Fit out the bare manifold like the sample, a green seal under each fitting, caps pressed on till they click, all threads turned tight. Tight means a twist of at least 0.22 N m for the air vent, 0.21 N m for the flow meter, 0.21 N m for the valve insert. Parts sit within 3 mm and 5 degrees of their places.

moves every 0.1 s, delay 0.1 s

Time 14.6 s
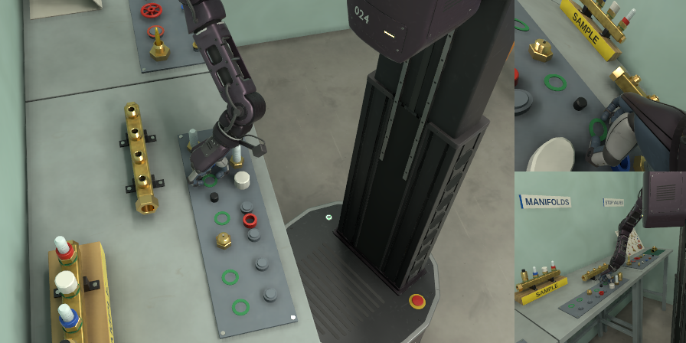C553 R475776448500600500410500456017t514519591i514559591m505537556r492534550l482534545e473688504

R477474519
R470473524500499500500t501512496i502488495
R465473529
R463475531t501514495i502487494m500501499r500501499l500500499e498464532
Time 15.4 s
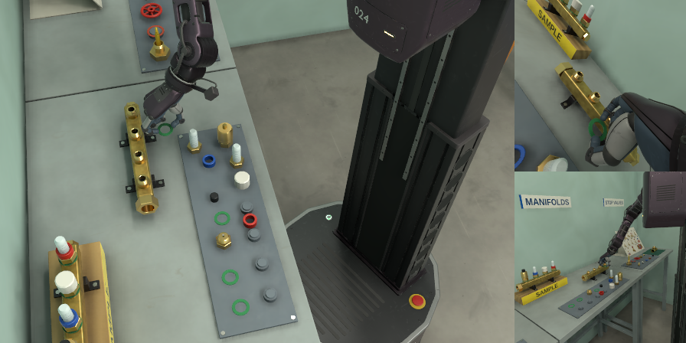C553 R448755471500600500411500454017t514519591i515559592m505538555r492536549l482534544e471661530

R466485528
R473490521501499501500t502518493i503483492l500501499
R481493515
R488496510
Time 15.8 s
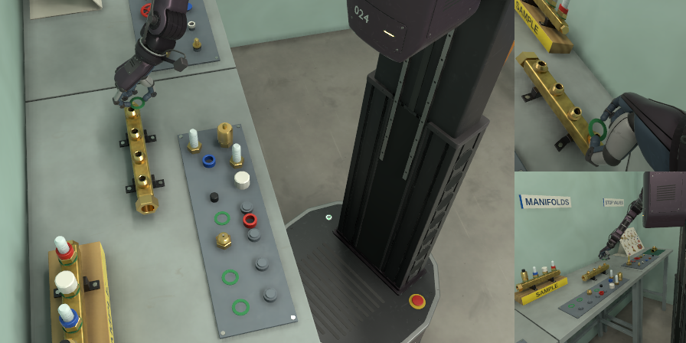C553 R434749482500600500412500453017t514519591i515559592m505538554r492535548l481535543e473656535

R494500505500500500500t501518492m500500499r500501499
hold
R500501500
hold
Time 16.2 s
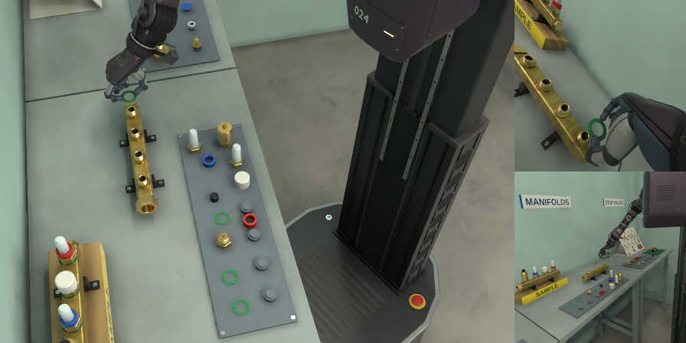C553 R431749484500600500412500453017t514519591i515559592m505538553r492536547l481535543e473656535

hold
R500508499
R500516500
R500519500
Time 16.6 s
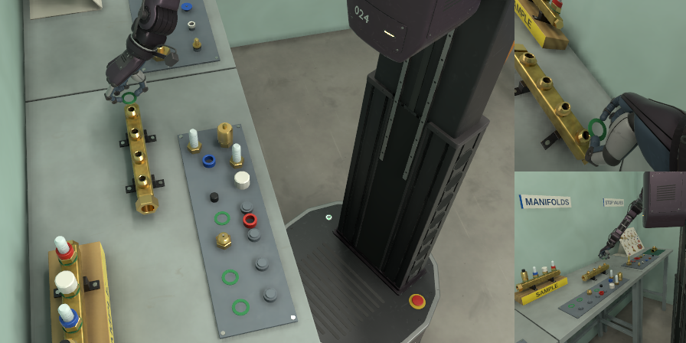C553 R431752484500600500412500453017t514519591i515559592m505538553r492536547l481535543e473656535

R501518500500501500500
R501514500500506500500
R501510499500513500500e496507491
R501507499500524500500e495507489
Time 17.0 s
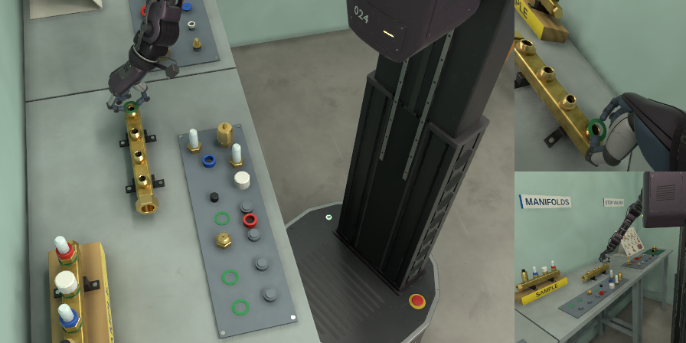C553 R431759485500600500409500458017t514519591i515559592m505538553r492536547l481535543e472661531

R501504499500533500500e495509488
R501503500501537500500e495510486
R501503500501538500500
R501504500500538500500
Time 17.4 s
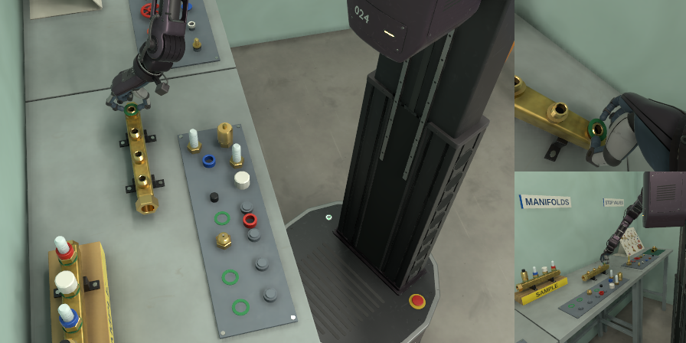C553 R431760485500600500401500510017t513519591i515559592m505538553r492536547l481535543e469666525

R502505500500538500500
R502507499501534500500
R502508499501528499500e495511480
R501509499500519499500e496508484
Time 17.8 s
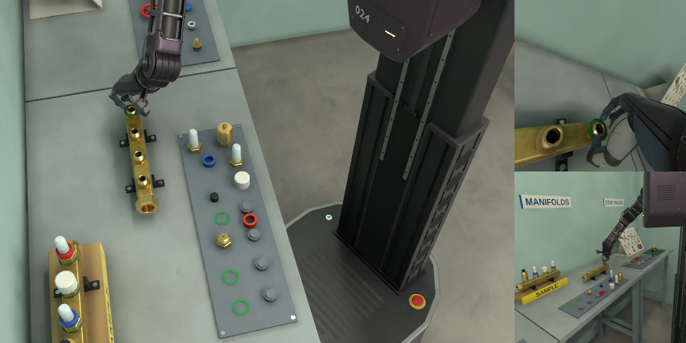C553 R432762485500600500417500556017t513519591i515559592m505538553r492536547l481535543e468671517

R501510500500511500500
R501509500500505500500
hold
Rt504518493
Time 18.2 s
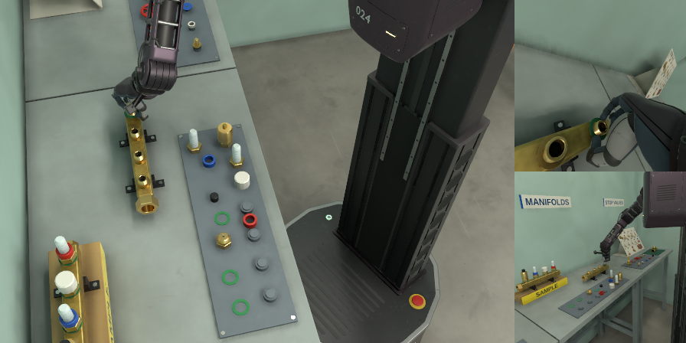C553 R432763484499600500423500564017t513519590i515559591m505538553r492536547l481535543e467672515

hold
Rt503514496i501486495
Rt501505499i500495499
R500506500500501499500t500499500i500501500
R500506500501500499500t500496500i500503500
R500504500501498499500
R501497499500494500500
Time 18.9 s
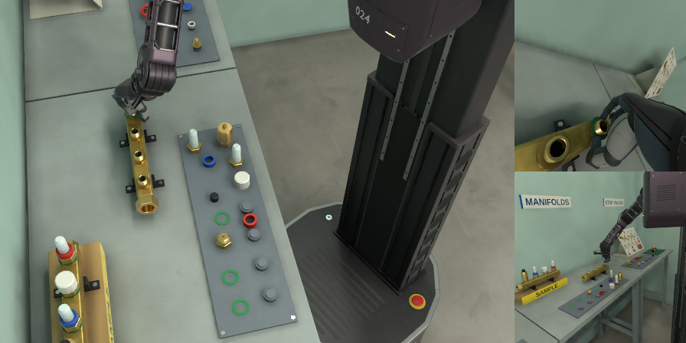C553 R431764485501600500423500564021t513516590i515562591m505538553r492536547l481535543e467673514

R503488497500489501500
R511484489500480505500i499501500m500499503r500500501l500500501
R519485481500473509500i499501500m500500505r500498505l501498503
R528491471501470516500m500500505r500499503l500499503
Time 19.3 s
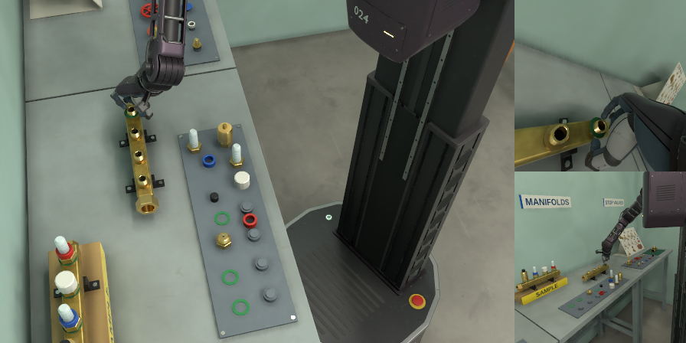C553 R435759481494600500409495542022t513515590i514563591m505537556r492536549l481535544e468670519

R533497464500470521500i499501500m500500505r500498505l501499504e504516493
R528500469499478518500m500499504r500499504l500500503e503517489
R521502476498486511500t501500500m500500503r500499504l500500501e507518496
R516503483498490507500m500500502l500500501e521527513
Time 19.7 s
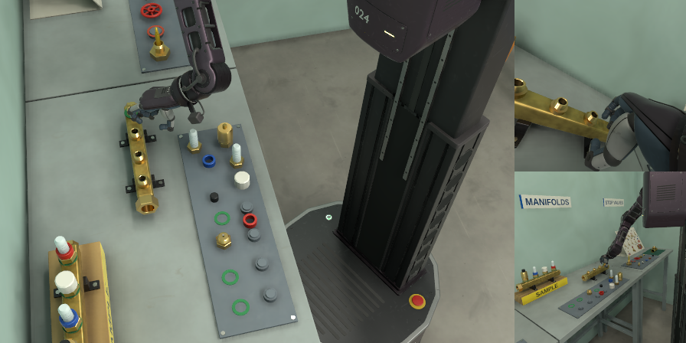C553 R445758469472596495404473513022t513515590i514564591m505536561r492534554l482534548e469675517

R512501489500492507500l501499502e527529520
R510500492500492508500e522522513
R510500489499492508500e515515505
R514502484499490507500e514515502
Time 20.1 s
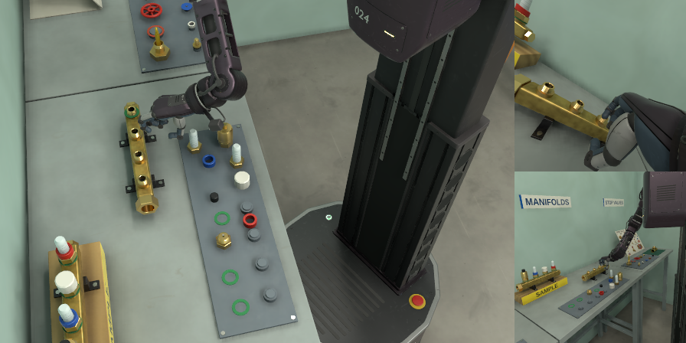C553 R449758464464593490407464501022t514515590i513564591m505537562r492534555l482533550e478685521

R525504472500483507500e518521501
R535506461502476505500e522525499
R539507455505473498500e517519496
R537507453509473490500
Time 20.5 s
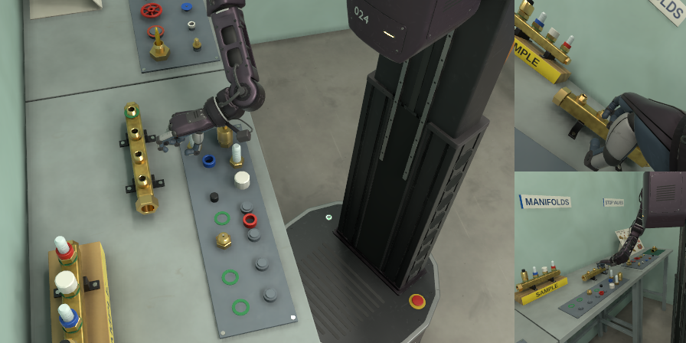C553 R462761449463591480414459471022t514515590i513564591m505537562r492534555l482533550e487695521

R535508453514473484500
R533508454516474481500
R531508459515477483500
R526508466513480487500e485499466
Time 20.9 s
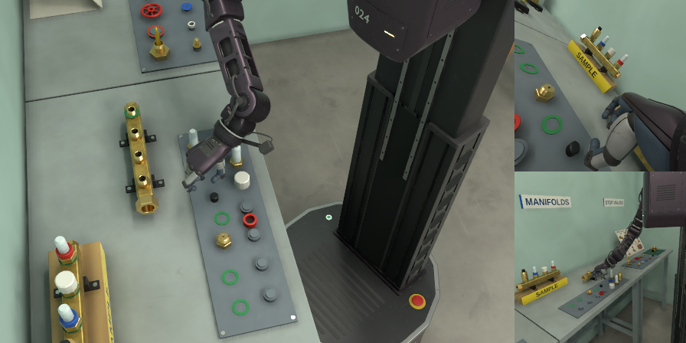C553 R476764433488599490423484439022t514515590i513564591m505537562r492534555l483533550e484696513

R519509476509486492500
R511509485505491495500
R506506492
R503504497501498499500
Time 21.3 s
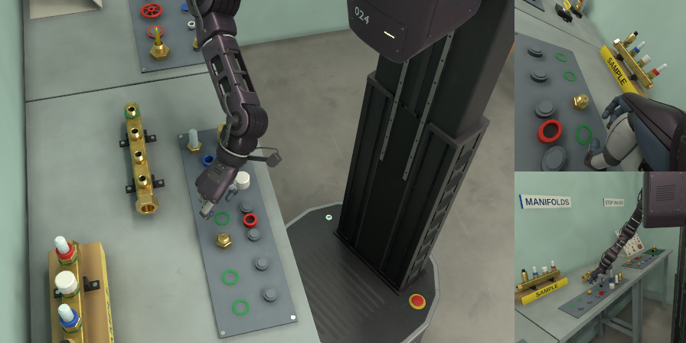C553 R483768424500600500435500424022t514515590i513564591m505537562r492534555l482533550e480697501

hold
hold
hold
R501504500
R501509501
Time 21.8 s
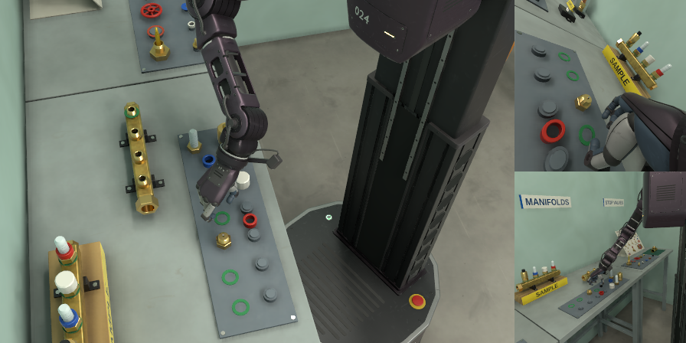C553 R483769424500600501435500424022t514515590i513564591m505537562r492534555l482533550e480697501

R502515501
R501518500
R501516499
R501511499
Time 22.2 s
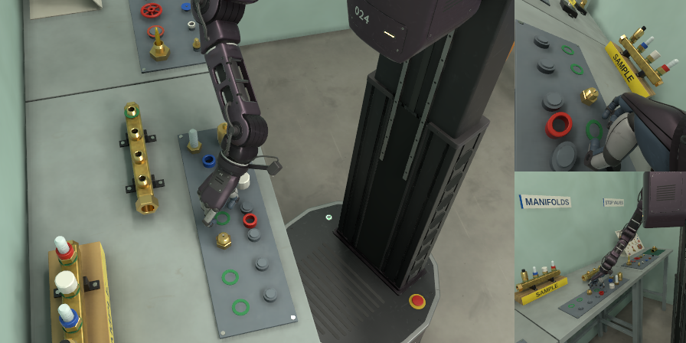C553 R483776424500600501435501424022t514515590i513564591m505537562r492534555l482533550e483700500

R501507500
R501504500
Ri500500501
hold
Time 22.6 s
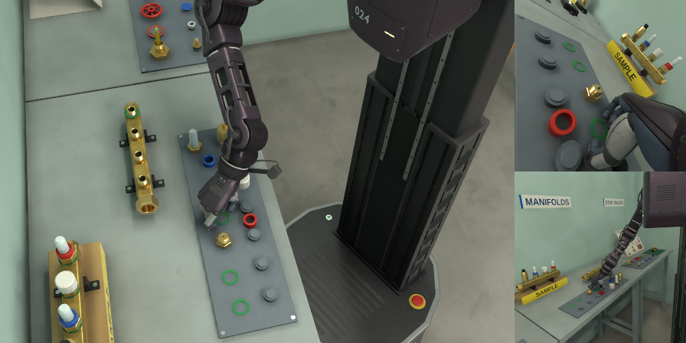C553 R483777424500600500435500424022t514515590i514564590m505537562r492534555l482533550e483701499

Rt500500501
Ri500500502
Rt500504501i500496502
Ri500496501
Rt501505500i501495501
Ri501495501
hold
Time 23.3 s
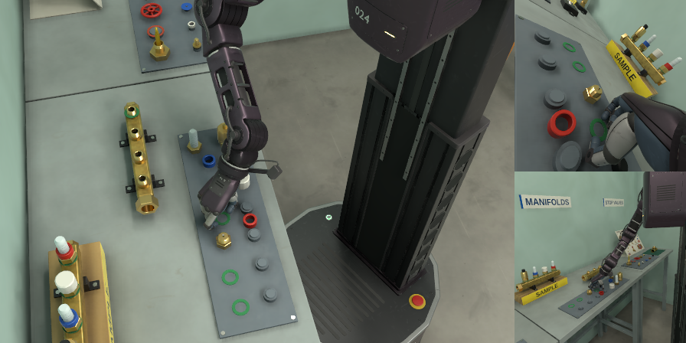C553 R483777424500600500435500424017t514519591i514560591m505537562r492534555l482533550e483701499

Rt500500499i500498499
Rt500502499i500496499m500500498r500500498l500500498
Rt500503499i500497499m500500497
Rt500504499i500496499r500500497l500500498
Ri501495499m500500497l500500498
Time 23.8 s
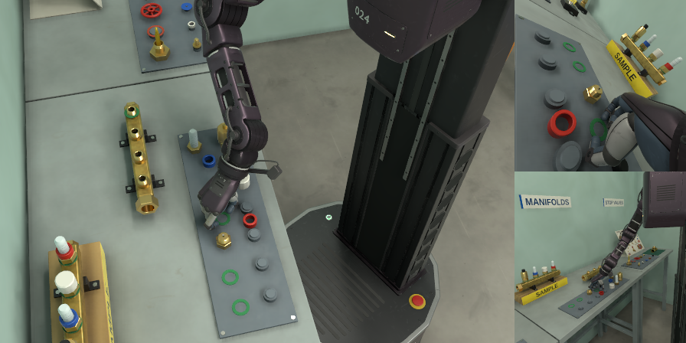C553 R483777424500600500435500424017t514518590i514559591m505537561r492534554l482533549e483701499

Rt500505499i501494499r500500498
hold
Rt500506498i501493498m500500497r500500498l501501498
Rt500507498i501492498r500500498
R500498501t500508498i501491498l500501498
R498493503t501509497r499501499
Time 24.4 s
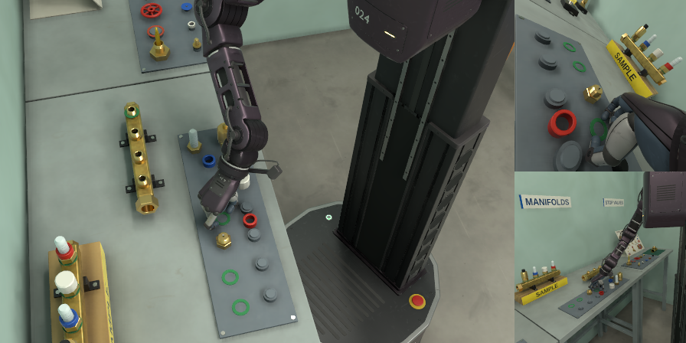C553 R484777424500600500435500424017t514519590i514559591m505537556r492533550l483534545e483701499

R492486507t501510497i502489497
R486481513t501511496i502488495e486483515
R477478522t501512496i502487495r500501500e483475523
R469477529e483470529
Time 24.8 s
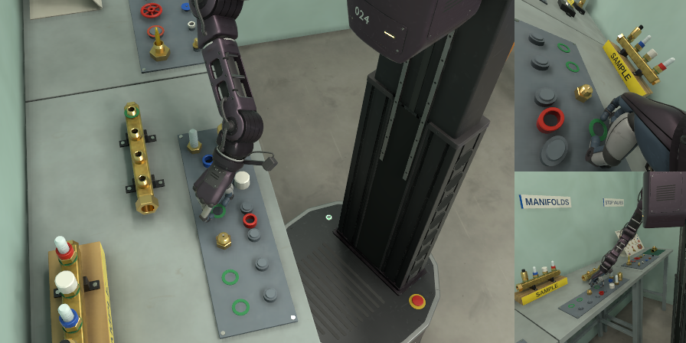C553 R479771428500600500435500424016t514519591i514559592m505537555r491534549l482534544e478694506

R463477535t501514495i502486494r500501499e485466533
R460478538e488464534
R457479539t501515494i503485493m500501499e492464532
R457480539e495465529
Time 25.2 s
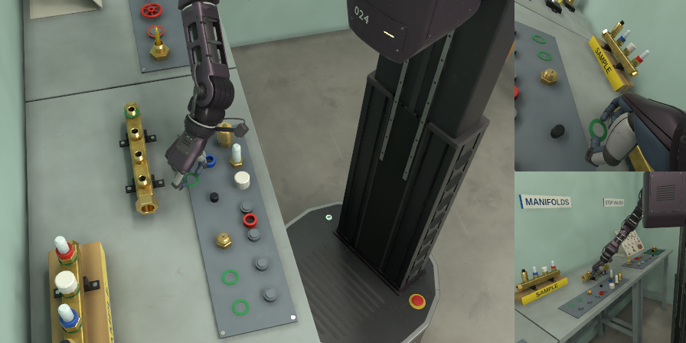C553 R465763441500600501435500424016t514519591i514559592m505537555r491535549l482534544e474683516

R457480539t501517494i503484492l500501499e497465527
R457480539e498467523
R462482535t502518493i503483491m500500499r500501499e499471518
R469485529e500476513
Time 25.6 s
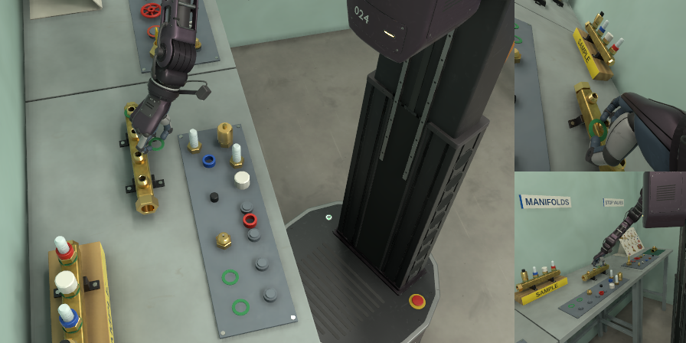C553 R444753460500600500435500424017t514519591i514558592m505538554r491535548l482535543e472666529

R477488522
R485492514
R492497507
R497500503
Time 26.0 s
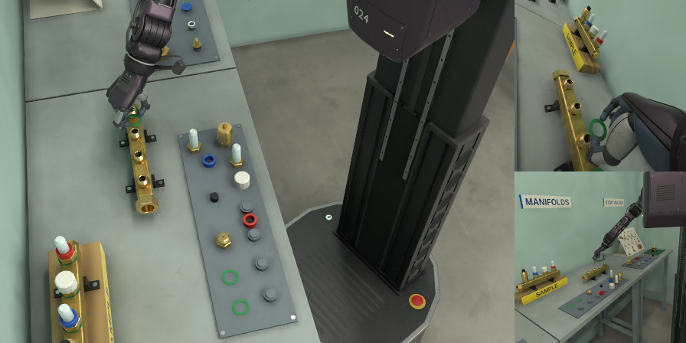C553 R435749468500600500435500424017t514519591i515558592m505538553r492536548l482535543e472661531

hold
hold
hold
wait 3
R501508499
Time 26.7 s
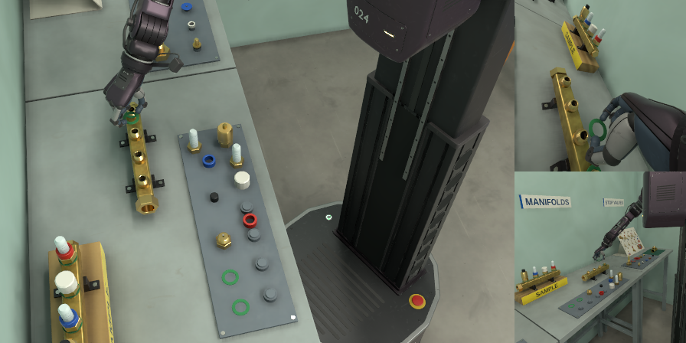C553 R435749469500600501435500424017t514519591i515558592m505538553r492536548l482535543e472661531

R502515498
R502519498
R501518499500501500500
R501515499500506500500
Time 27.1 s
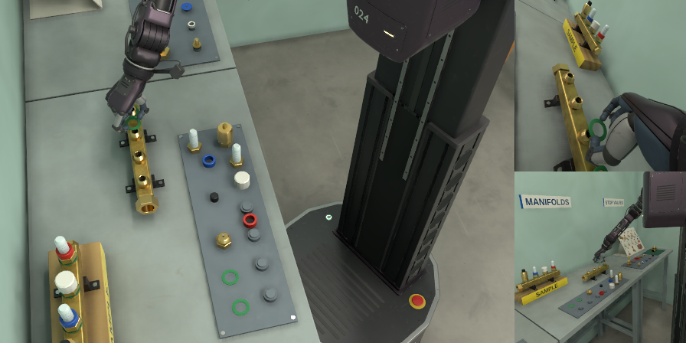C553 R435756468500600501435501424017t514519591i515558592m505538553r492536548l482535543e472666529

R501510500500513500500
R501507500500523500500
R501504500500532501500
R501503499500538501500
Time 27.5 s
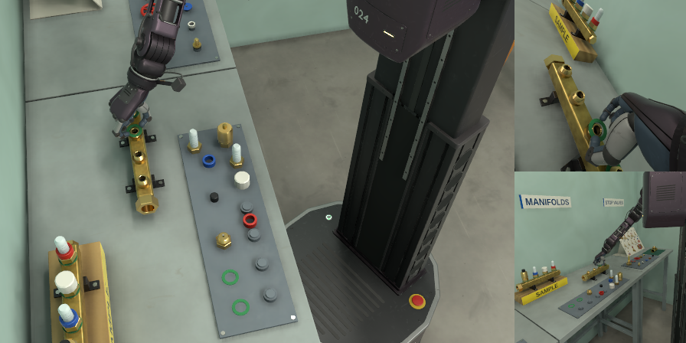C553 R435760469501600500422501437017t514519591i515558592m505538553r492536548l482535543e474671529

R501503500500539500500e502517489
R501504500500538500500
R501505499501537500500
R501507500501534500500t506518492m500500499r500500499
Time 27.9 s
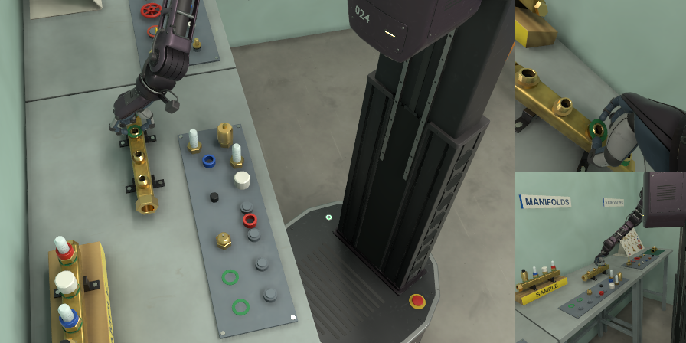C553 R435760468500600499400500494017t511519591i515558592m505538553r492536548l482535543e476680523

R502508500501528499500
R502510500501520499500
R502512499501512499500
hold
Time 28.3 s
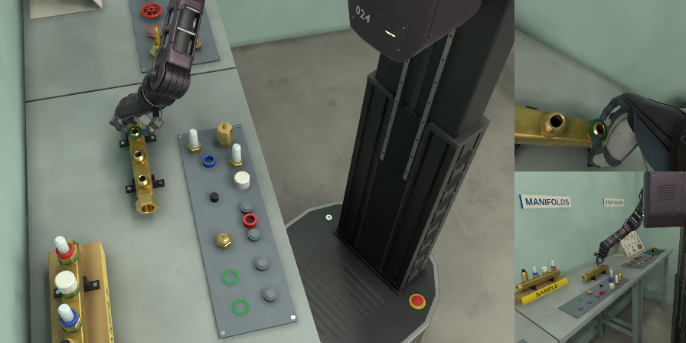C553 R435762469500600500404500527017t512519591i515559591m505538552r492536547l482535543e476684519

R501508499
hold
hold
R501506499500500500500t503514496i501486495
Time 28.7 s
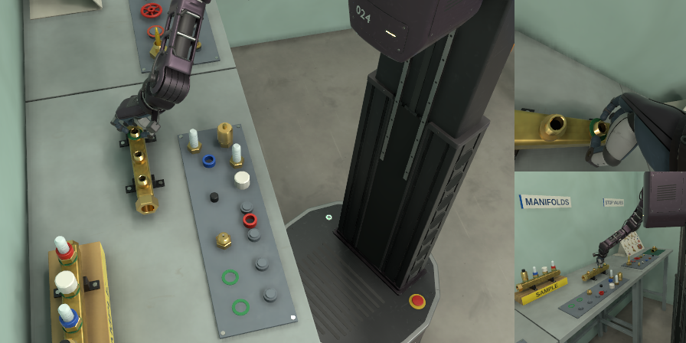C553 R435763469500600500405500532017t514519590i515559591m505538552r492536547l482535543e476686518

Rt501505499i500495499
Rt500499500i500501500
R501505499t500496500i500503500
R503499497501497499500
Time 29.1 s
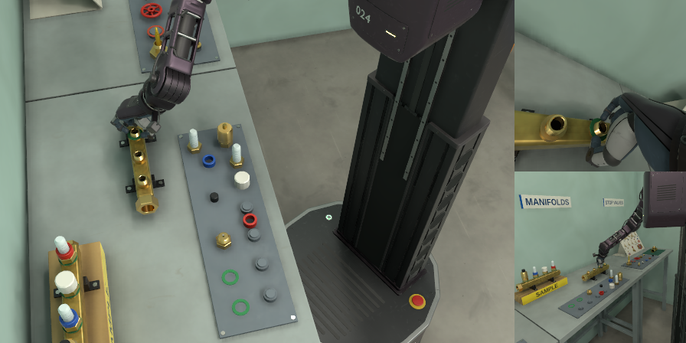C553 R435763469499600500405499532017t513519590i515559591m505538552r492536547l482535543e477686518

R506491492500494500500i500502500
R513486482499491504500e497495501
R521486472498487509500i500501500m500500501
R528491462496484515500m500499504r500499504l500499503
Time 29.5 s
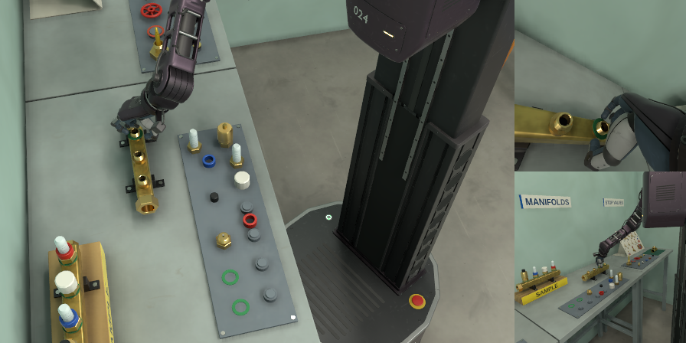C553 R438760464496600499403496523023t513515590i515562591m505538552r492536547l482535543e476685518

R533496457494482519500i499501500m500498506r500499503
R536500454492481521500i499500500m500499506r500498505l500498505
R536502453490481520500m500500505r500499504e522530487
R536504453491480516500m500501504r500499504l501499503e528532488
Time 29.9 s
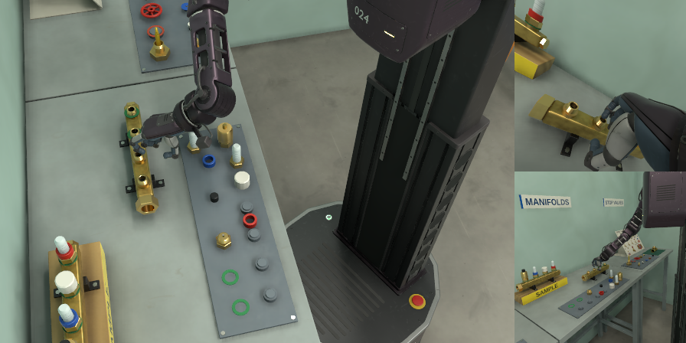C553 R451758445471595486404471499022t513515590i514563591m505536559r492534552l482533547e483696512

R534505454494480510500r500500502e529529488
R533506453498481503500r500500502
R532507452503481498500r500500501l500500501
R531507450509481493500
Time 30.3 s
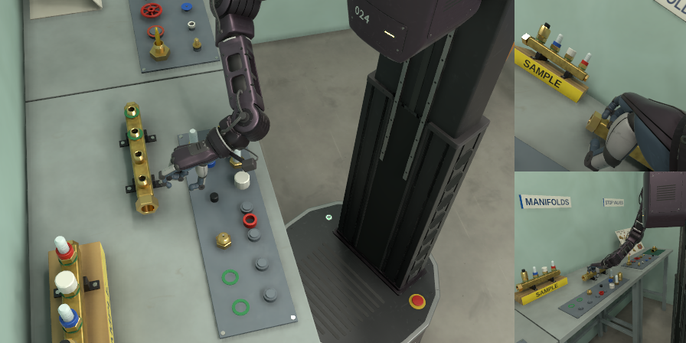C553 R466760425468590471412460475023t513515590i514563591m505537562r492534555l482533549e491705505

R530507450514481489500e491501461
R529508451517481487500e488497454
R529509452519481487500e491495449
R526508458517483490500e496494451
